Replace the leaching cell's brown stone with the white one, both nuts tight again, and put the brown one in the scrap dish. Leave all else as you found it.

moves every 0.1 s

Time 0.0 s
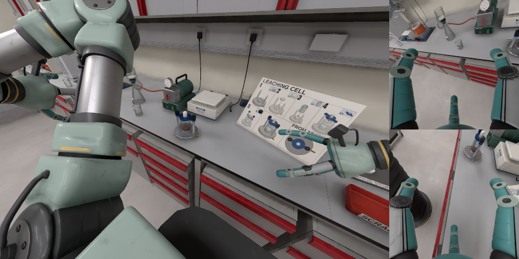C539 R570576310436563544568520570142t500418647i571541647m429541647e625587236 L399546353498550586599490509142t500582647i571459647m429459647e458498335 E534539

R500499499 L500499498
E491500
E468501
E436501
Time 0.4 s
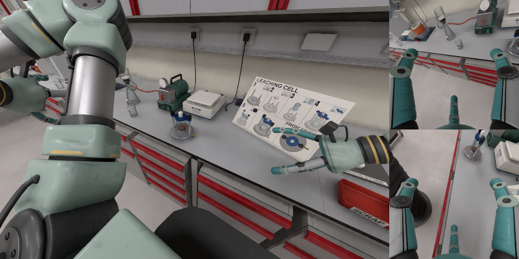C539 R565576314433563540563520575142t500418647i571541647m429541647e624587244 L392546346492550586598490515142t500582647i571459647m429459647e452498333 E530539

E402502
E375502
E360502
E359502
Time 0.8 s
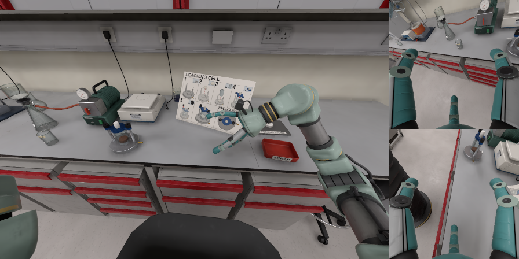C540 R515576335422563502519520596142t500418647i571541647m429541647e601587302 L348546279451550571579490561142t500582647i571459647m429459647e407498296 E501540

E373502
E399502
L501498499 E435501
hold
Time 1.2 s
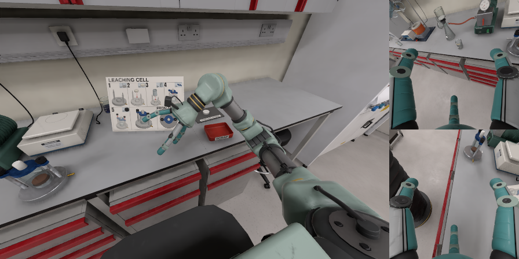C540 R471576332428563471479520596142t500418647i571541647m429541647e563587337 L341546213427550546547490587142t500582647i571459647m429459647e388498253 E478540

hold
hold
hold
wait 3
R502495499e500496500 L501495499e500499503
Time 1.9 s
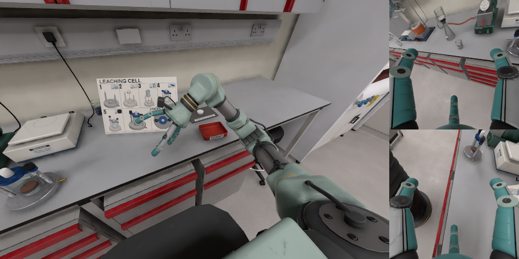C540 R468576331429563469476520595142t500418647i571541647m429541647e560587339 L341545209425550544545490589142t500582647i571459647m429459647e387498250 E476540

R502487499e500489500 L501487499e500491503
R501477499e499479500 L501477499e500482504
R501470499e499472501 L502470499e500475504
R501469499e499470500 L502469499e500473504
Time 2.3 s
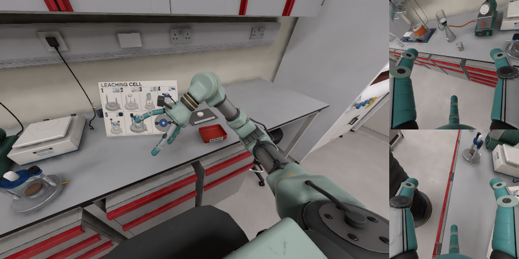C540 R468575331429563469476520595142t500418647i571541647m429541647e560587339 L341545209425550544545490589142t500582647i571459647m429459647e388499250 E476540

R501473499e500473499 L502473499e499475503
R501481499e500481499 L501481499e499483503
hold
hold
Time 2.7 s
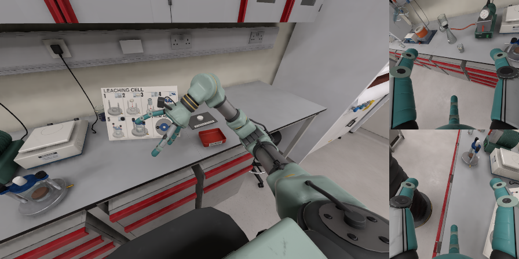C540 R468576331429563469476520595142t500418647i571541647m429541647e560587339 L341546209425550544545490589142t500582647i571459647m429459647e387498250 E476540

hold
hold
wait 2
B502501504
B508504515
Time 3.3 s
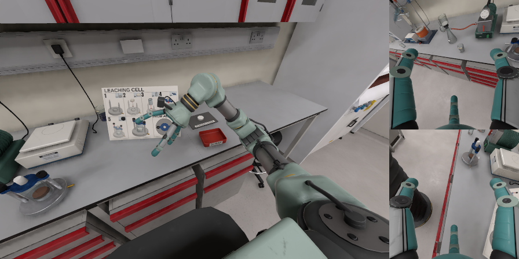C540 R468576331429563469476520595142t500418647i571541647m429541647e560587338 L341545209425550544545490589142t500582647i571459647m429459647e387498251 E476540

B517508530
B525512545
B532516557
B537519566
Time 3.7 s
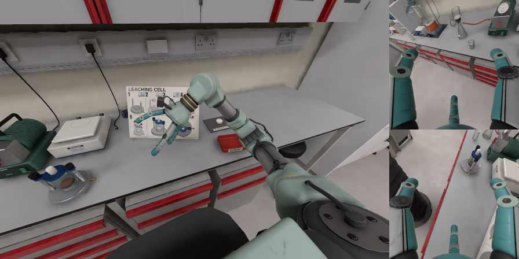C540 R468576332429563469476520595142t500418647i571541647m429541647e563587336 L341545210425550543545490589142t500582647i571459647m429459647e389499252 E476540

B540520573
B540521576
B540521575
B538520570
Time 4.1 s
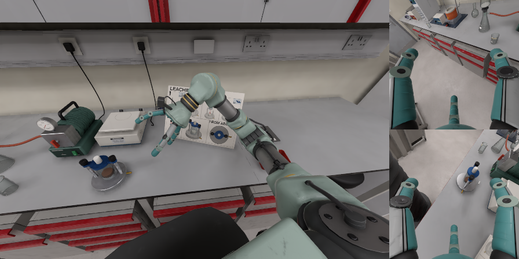C540 R468576331429563469476520595142t500418647i571541647m429541647e565586335 L341545209425550544545490589142t500582647i571459647m429459647e390498251 E476540

B534518562
B528515551
B521510539
B513506524
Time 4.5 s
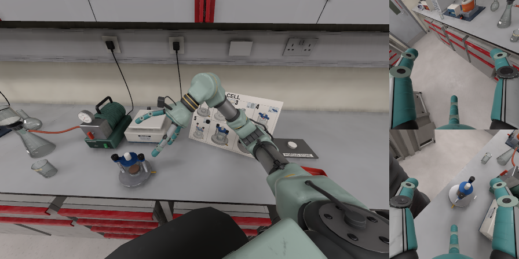C540 R469576331429563469476520595142t500418647i571541647m429541647e564586336 L342546208426551544545490589142t500582647i571459647m429459647e390497249 E476540

hold
hold
hold
hold
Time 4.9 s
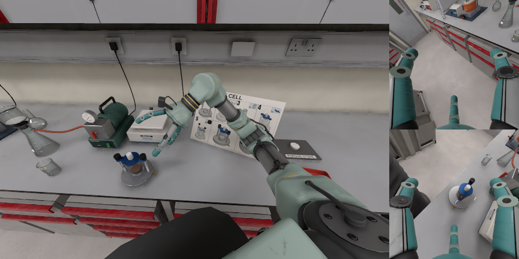C540 R469575331429563469476520595142t500418647i571541647m429541647e560587339 L341545209425550544545490589142t500582647i571459647m429459647e387497250 E476540

hold
hold
hold
hold
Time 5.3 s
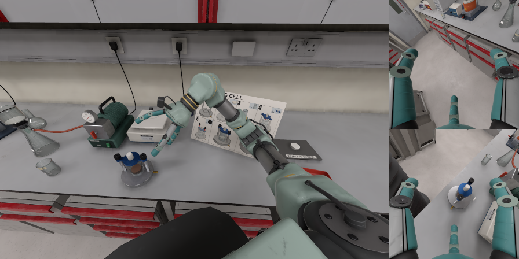C540 R468576331429563469476520595142t500418647i571541647m429541647e561586338 L341546209425550544545490589142t500582647i571459647m429459647e388498250 E476540

hold
hold
hold
hold
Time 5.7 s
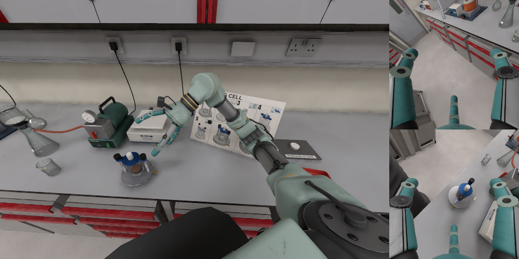C540 R468576331429563469476520595142t500418647i571541647m429541647e560586339 L341545209425550544545490589142t500582647i571459647m429459647e387498250 E476540

hold
hold
L502499498
L502499496499500500500
L502499494497499499500
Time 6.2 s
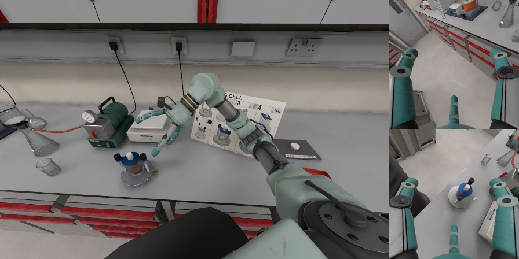C540 R468576331429563469476520595142t500418647i571541647m429541647e560586339 L341546209425550544545490589142t500582647i571459647m429459647e387498250 E476540

L501499492496498499500
L501500490494498499500
L501500488493498498500
L502500486491497498500
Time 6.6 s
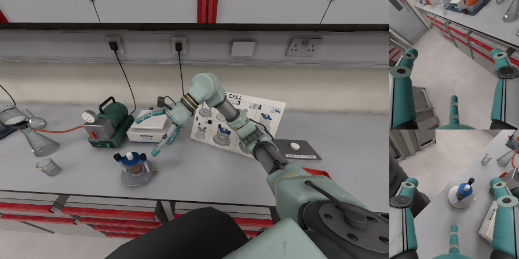C540 R468576331429563469476520595142t500418647i571541647m429541647e560586339 L341546206425554539543495590142t500582647i571459647m429459647e386500250 E476540

L502499483490496498500e490519508
L502499481488496497500e488522508
L503498478486496497500e487524508
L503497477484495496500e487526507
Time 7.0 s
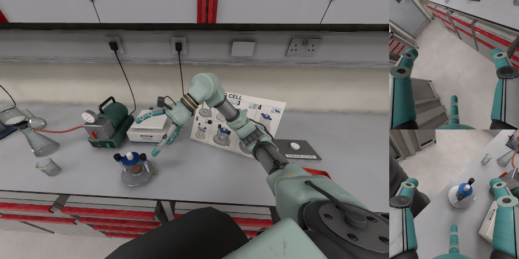C540 R468576331429563469476520595142t500418647i571541647m429541647e560586339 L341546200426560529539505592142t500582647i571459647m429459647e383505252 E476540

L504495475483494496500e486528508
L505492474481494496500e485530507
L506490473480494495500e485531506
L507487473478493495500e485534505
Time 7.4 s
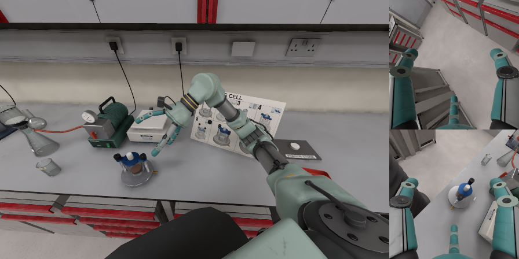C540 R468576331429563469476520595142t500418647i571541647m429541647e560587338 L342545192427568511534522591142t500582647i571459647m429459647e378513253 E476540

L508484473476493494500e484537503
L509480475474492494500
L510477476472492493500
L511473479471491493500e485543500
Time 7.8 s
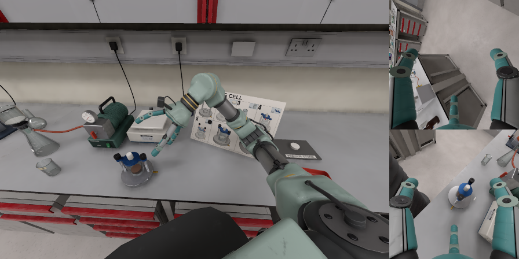C540 R468576331429563469476520595142t500418647i571541647m429541647e560587339 L345540183432572485529545584142t500582647i571459647m429459647e373524253 E476540

L511469482470491492500e485544498
L512465487468491492500e485546494
L512462492466490492500e487546493
L512459498464490492500e487547488
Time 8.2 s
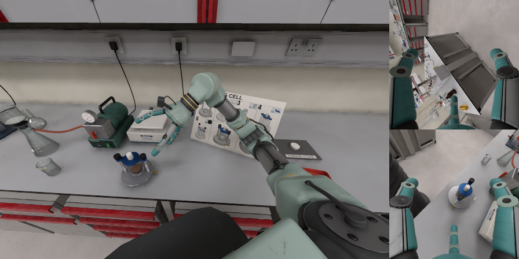C540 R468576331429563469476520595142t500418647i571541647m429541647e560586339 L348529177441566454526570567142t500582647i571459647m429459647e369538251 E476540

L511456506463489492500e488547486
L510455514462489491500e489549484
L509455523460488491500e490549480
L509458532458487491500e492547477
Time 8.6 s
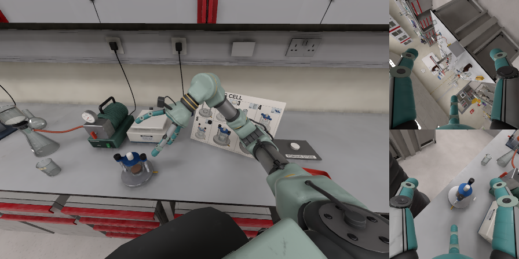C540 R468576331429563469476520595142t500418647i571541647m429541647e560587338 L352515179455545423528589536142t500582647i571459647m429459647e365552246 E476540

L507460542457487492500e493546474
L506465551456487492500e495544472
L503471560454487493500e496542468
L502479569453487493500e497540464
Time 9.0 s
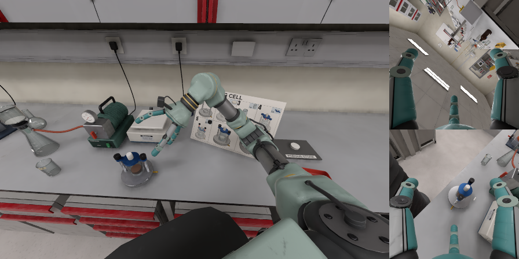C540 R468576331429563469476520595142t500418647i571541647m429541647e560586338 L354502194470504405533594494142t500582647i571459647m429459647e362567237 E476540

L499490577451487494500e499537463
L498502583450486494500e500533460
L497515588447485494500e501529456
L499524588445480490500e500519453
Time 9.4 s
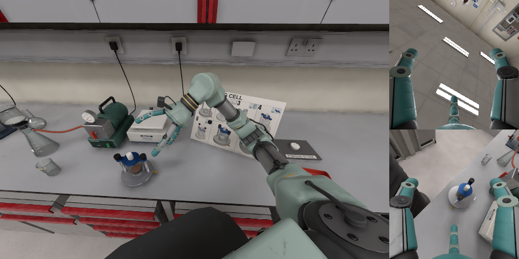C540 R468576331429563469476520595142t500418647i571541647m429541647e560586338 L354499220483453413544575451142t500582647i571459647m429459647e362578224 E476540

L501526580447472485500e499507453
L504521564453463482500e497493458
L506513546462456482500e496483464
L506507533470452484500e496479468
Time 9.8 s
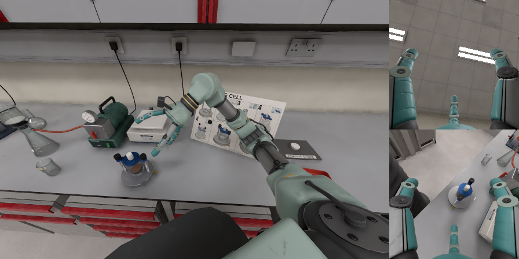C540 R469576331429563469476520595142t500418647i571541647m429541647e561586338 L355506245496415447574533441142t500582647i571459647m429459647e361578209 E476540

L506504525476449487500e496476474
L505505521479447490500e497475476
L505507519481444494500e499478474
L510511520481441500500e500478476
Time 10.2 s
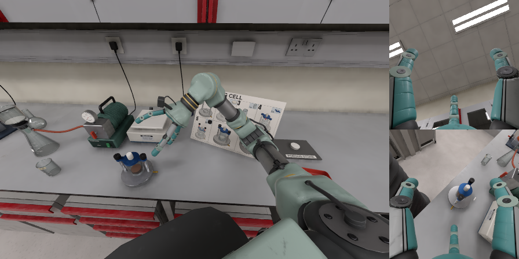C540 R469576331429563469476520595142t500418647i571541647m429541647e560586338 L357507254508404473599511488142t500582647i571459647m429459647e360570200 E476540

L528518529483437514500e501482479
L551528542485440532500
L568540553488449546500
L572552560490460553500
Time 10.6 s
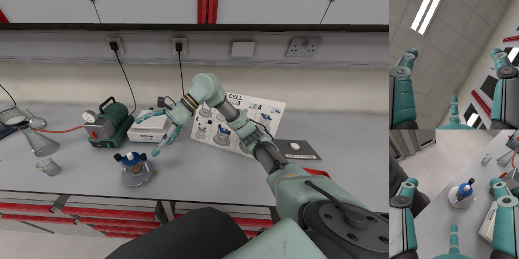C540 R468576331429563469476520595142t500418647i571541647m429541647e561587339 L370516266540409505580538546142t500582647i571459647m429459647e360565194 E476540

L565562563491468554500
L552569565493470554500e499514519
L536574566495470553500e499514521
L519576566497469552500e500515520
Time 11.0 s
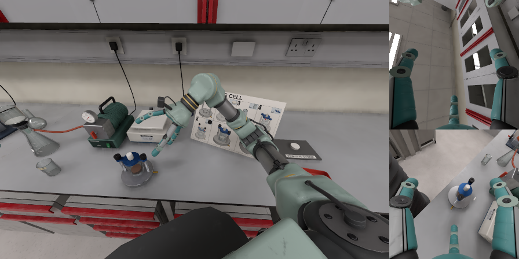C540 R468576331429563469476520595142t500418647i571541647m429541647e561587338 L390538287578446532525574562142t500582647i571459647m429459647e360569199 E476540

L503575566499468551500e500513521
L488571564501468550500e500511521
L479564560504470549500e500510521
L477554553507475548500e500508522
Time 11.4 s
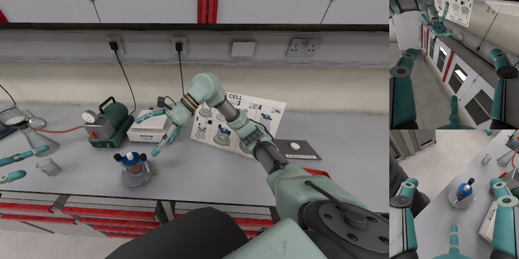C540 R468576331429563469476520595142t500418647i571541647m429541647e561587338 L389564309579491560462569561142t500582647i571459647m429459647e360572205 E476540

L482544544509482548500e500506521
L493534533509491547500e500503521
L505527523509500547500
L515522515507508546500
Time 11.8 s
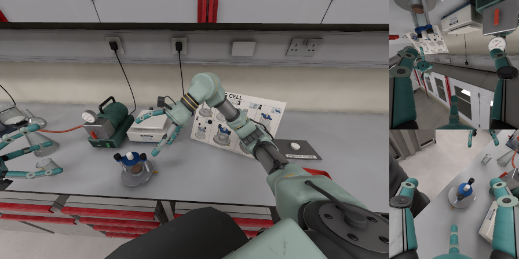C540 R469576331429563469476520595142t500418647i571541647m429541647e561586338 L384578322567522571426532559142t500582647i571459647m429459647e360573211 E476540

L520519509506513545500
L520517505505515544500
L516515503505516544500
L510512502504515543500
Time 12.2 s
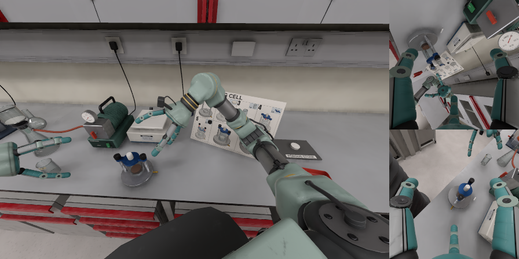C540 R468576331429563469476520595142t500418647i571541647m429541647e560586338 L390585324559549564431491571142t500582647i571459647m429459647e359569217 E476540

L504508503504515542500e500487521
L499504504504514541500e500487520
L495501505504512540500e500486518
L492497506505511539500e500484516
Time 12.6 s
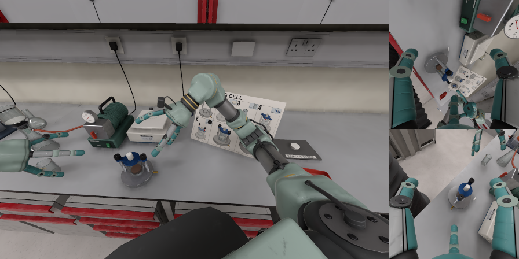C540 R468576331429563469476520595142t500418647i571541647m429541647e560587338 L389589325542569559455459579142t500582647i571459647m429459647e359565222 E476540

L489492507505510538500e501486517
L487488508505509537500e501485516
L486484508505508535500
L486481508505507534500
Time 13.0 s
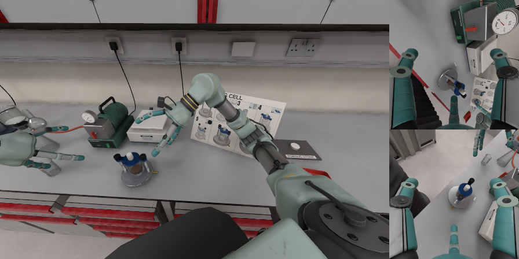C540 R468576331429563469476520595142t500418647i571541647m429541647e560587338 L384587328517578560485441580142t500582647i571459647m429459647e359560226 E476540

L486478508505506532500
L486476508505505531500
L485476507505504529500
L485476506504503528500
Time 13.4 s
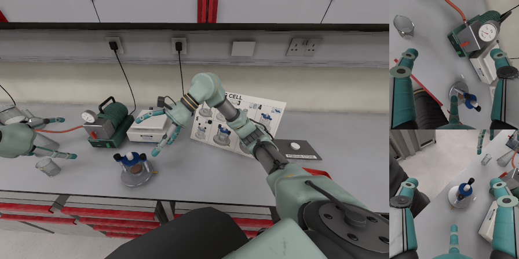C540 R468576331429563469476520595142t500418647i571541647m429541647e560586338 L379579331494576565512436576142t500582647i571459647m429459647e359554229 E476540

L485479505504502526500
L486482504503502524500
L485486503502501522500
L484491502501501521500
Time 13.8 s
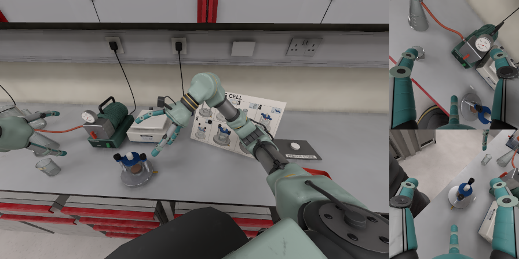C540 R468576331429563469476520595142t500418647i571541647m429541647e560586338 L373574333475569568531439573142t500582647i571459647m429459647e360550230 E476540

L483495500500501519500
L483499499499501518500
L483502498498500516500
L484505498498500514500
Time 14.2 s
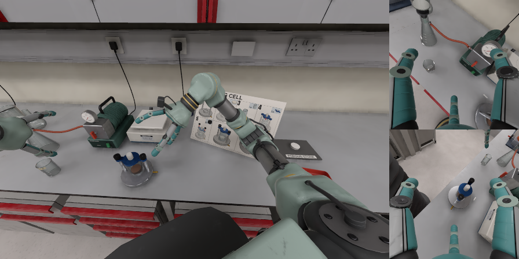C540 R468576331429563469476520595142t500418647i571541647m429541647e560586338 L367573333462563568544447573142t500582647i571459647m429459647e360549230 E476540

L486507498498500512500
L487507497498500511500
L489506497498500510500
L491505497498500508500
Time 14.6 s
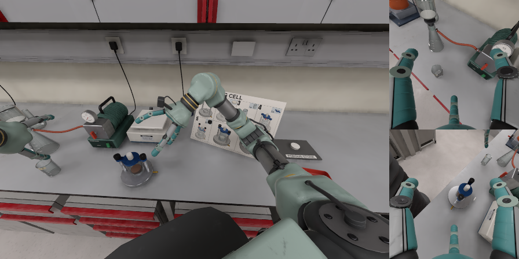C540 R468576331429563469476520595142t500418647i571541647m429541647e560586338 L362575333454559567550455574142t500582647i571459647m429459647e360550230 E476540

L494504498498500506500
L496502498
L499501498499500502500
hold
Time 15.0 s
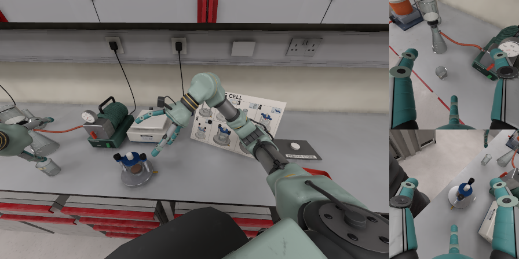C540 R468576331429563469476520595142t500418647i571541647m429541647e560586338 L359577332451558566552459575142t500582647i571459647m429459647e360550229 E476540

L501499499
hold
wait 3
L503497499
hold
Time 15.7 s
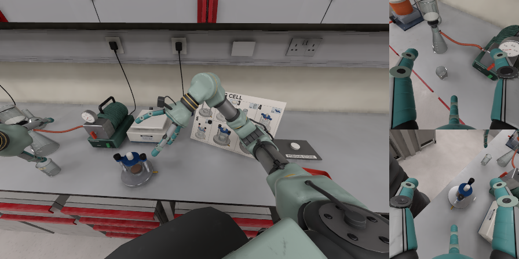C540 R468576331429563469476520595142t500418647i571541647m429541647e560586338 L360577332451558566552459575142t500582647i571459647m429459647e360550229 E476540

hold
L502497499
hold
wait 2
R498500499495504496500t500506500i495497500m505497500
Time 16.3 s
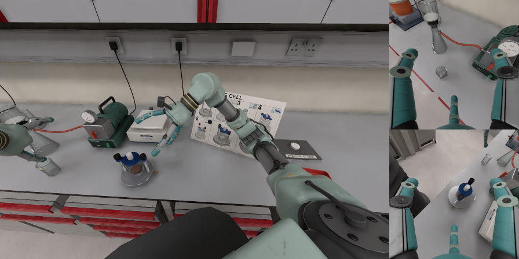C540 R468576331429563469476520595142t500418647i571541647m429541647e560586338 L360576332451558566552459575142t500582647i571459647m429459647e360550229 E476540

R494501499489510490500t500512500i490494500m510494500
R487504498479519481500t500511500i490494500m510494500
R482506498471529472500t500509499i491495499m509495499
R478509498467537465500t500506500i491495500m509495500e459482507
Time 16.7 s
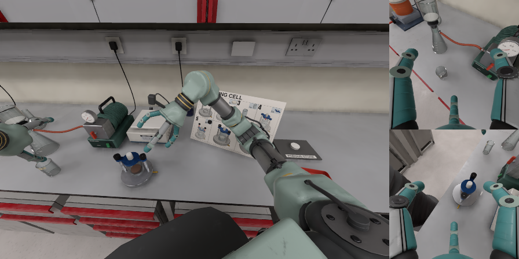C540 R465577331435568468497541591121t500431647i559534647m441534647e555584340 L360576332451558566552459575142t500582647i571459647m429459647e359550230 E476540

R477510498466544461500t500505500i490495500m510495500
R477510498468549460500t500506500i490494500m510494500
R478510499472552460500t500507500i490494500m510494500
R480509500477555461500t500508500i490494500m510494500
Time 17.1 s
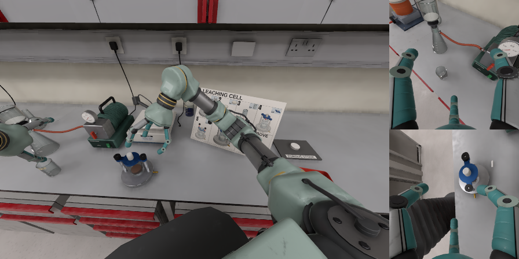C540 R458582331452582469560557557098t500439647i548528647m452528647e541577342 L360577332451558566552459575142t500582647i571459647m429459647e360550229 E476540

R482509501481558462500t500508500i490494500m510494500
R484508502486561463500t500508500i490494500m510494500e465466500
R485508504491563465500t500508500i490494500m510494500e470458500
R487507506496565468500t500509500i489494500m511494500e473454499
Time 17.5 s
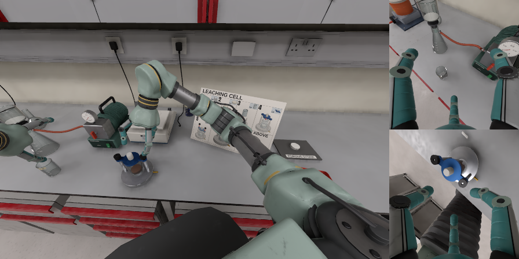C540 R452585332471593477596528494074t500448647i536521647m464521647e530566342 L360577332451558566552459575142t500582647i571459647m429459647e360550229 E476540

R488506508500566471500t500511500i489494500m511494500e472455496
R490504508504565475500t500512500i495497500m505497500e471459493 Le501501504
R492503508506562478500t500512500i495497500m505497500e472460491
R494501507507551484500t500512500e477466491
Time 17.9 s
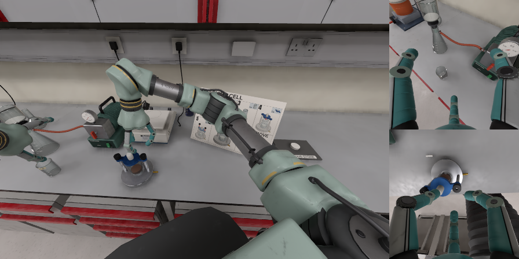C540 R449588335491599493571501430051t500462647i527516647m473516647e521552341 L360577332451558566552459575142t500582647i571459647m429459647e360550230 E476540

R497500506507538489500t500502499i494496498m506496498e481477492
R499500503505522494500t500503500i499500500m501499500
Rt500503499i497498499m503498499
R501498500t500510498i492495497m508496497
